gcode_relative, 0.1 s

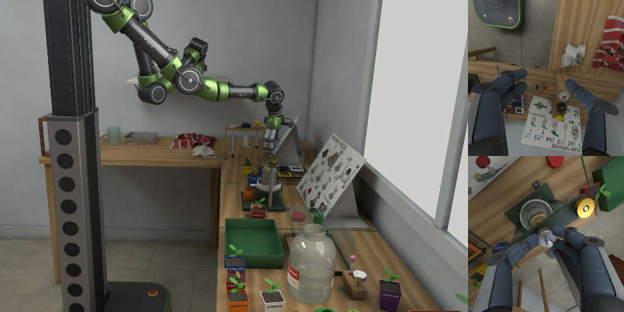R 670 -5 1029, -10 -19 -98, -44 -87 22, 19, tips 0 -18 144, 12 17 146, -12 18 146. L 336 542 1195, 0 0 -100, -3 100 0, 60, tips 0 39 145, 12 -38 147, -12 -38 146. Base. Camera 490 -1621 1451, 2 96 -27, 100 -1 3

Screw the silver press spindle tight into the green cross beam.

T1 G91 G1 X0.0 Y0.4 Z0.0 A0.2 B0.0 C-5.6 S3.9
T2 G91 G1 X0.0 Y0.0 Z0.0 A0.0 B0.0 C0.0 S60.5
